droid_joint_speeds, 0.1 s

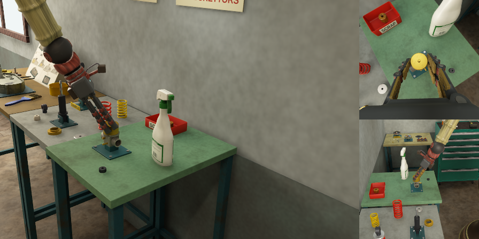R joints -6 12 60 82 -93 16 -58, 652 -5 105, 46 -22 -86, -44 -90 0, 50. Torso joints 268. Camera 140 -963 539, 61 71 -36, 77 -64 5

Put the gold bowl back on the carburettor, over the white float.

[0.00, 0.01, -0.01, 0.00, 0.00, 0.00, 0.00, 0.51, 0.000]
